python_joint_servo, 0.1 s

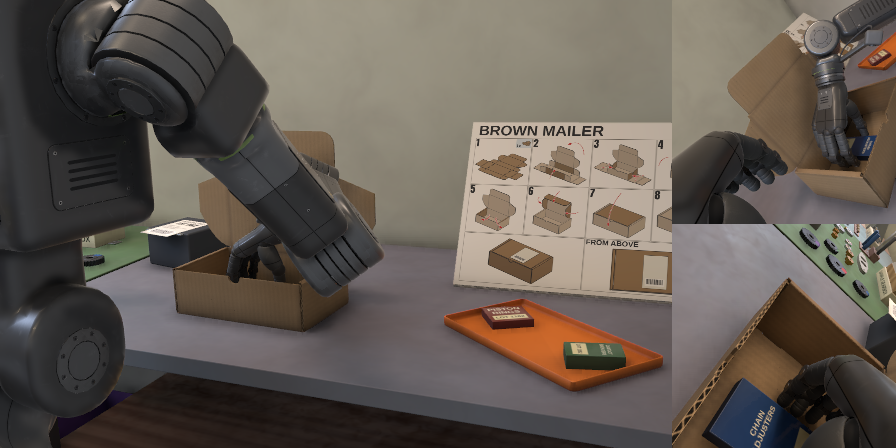R joints 45 4 -48 69 62 -74 -56, 469 66 19, 5 0 -100, -9 100 0, 60, tips 15 9 124, 21 84 125, 4 84 125, -12 84 122, -27 87 109. L joints -33 64 25 133 81 -38 -17, 348 273 177, 29 -24 -93, -71 59 -38, 80, tips 14 1 124, 21 -94 125, 4 -94 125, -13 -94 122, -28 -96 107. Torso joints 335. Base. Camera -514 -748 427, 81 54 -22, 55 -84 -4
right.servo_j([0.780, 0.075, -0.833, 1.203, 1.083, -1.286, -0.983])
right.gripper.move(0.060)
right.move_thumb(0.015, 0.009, 0.124)
right.move_index(0.021, 0.084, 0.125)
right.move_middle(0.004, 0.084, 0.125)
right.move_ring(-0.012, 0.084, 0.122)
right.move_little(-0.027, 0.087, 0.109)
left.servo_j([-0.578, 1.124, 0.435, 2.327, 1.415, -0.670, -0.292])
left.gripper.move(0.080)
left.move_thumb(0.014, 0.001, 0.124)
left.move_index(0.021, -0.094, 0.125)
left.move_middle(0.004, -0.094, 0.125)
left.move_ring(-0.013, -0.094, 0.122)
left.move_little(-0.028, -0.096, 0.107)
torso.move(0.335)
base.move(0.000, 0.000, 0.000)

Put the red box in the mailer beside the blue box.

right.servo_j([0.791, 0.081, -0.828, 1.231, 1.086, -1.309, -0.960])
right.move_thumb(0.015, 0.008, 0.124)
right.move_ring(-0.012, 0.085, 0.122)
left.move_thumb(0.015, 0.001, 0.124)
left.move_ring(-0.013, -0.095, 0.122)
left.move_little(-0.027, -0.096, 0.106)
